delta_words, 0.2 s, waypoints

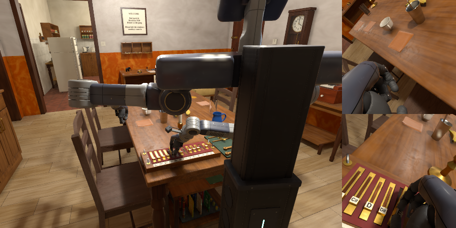R 0 567 884, -24 97 -8, -28 1 96, 2, tips 20 34 107, 19 56 107, 7 45 62, -10 43 55, -22 42 50. L -273 442 1018, 0 100 0, -8 0 -100, 14, tips 18 -26 107, 17 -67 108, 7 -44 74, -10 -40 66, -21 -39 59. Base. Camera 1375, -1 36 93, 100 1 0

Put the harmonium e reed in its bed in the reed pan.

R right 1 down 2 away 1 tipnear 1 ccw 7 tipleft 3 close 2t500509496i502491494m500500500r500500500l500500500 L right 0 close 1t500500500i501500500m500500500r500500500l500500500 B500500500
